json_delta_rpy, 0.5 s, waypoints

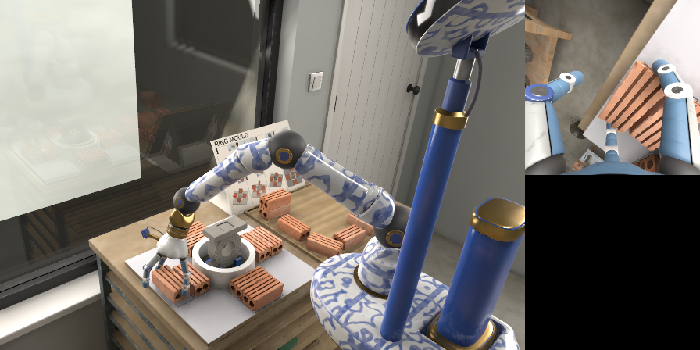R 525 393 77, 1 34 -94, 0 -94 -34, 117, tips 0 -54 147, 65 31 150, -64 34 150. Base. Camera -384 961 984, 62 -64 -46, -69 -72 7

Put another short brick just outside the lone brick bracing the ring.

{"arm": {"position": {"x": -0.5, "y": -3.8, "z": 0.0}, "rotation": {"roll": -0.1, "pitch": 0.0, "yaw": 0.0}, "grip": 0.72, "thumb": {"thumb_x": 0.0, "thumb_y": -0.1, "thumb_z": 0.0}, "index": {"index_x": -20.6, "index_y": -4.3, "index_z": 3.6}, "middle": {"middle_x": 22.7, "middle_y": -3.9, "middle_z": 3.7}}}
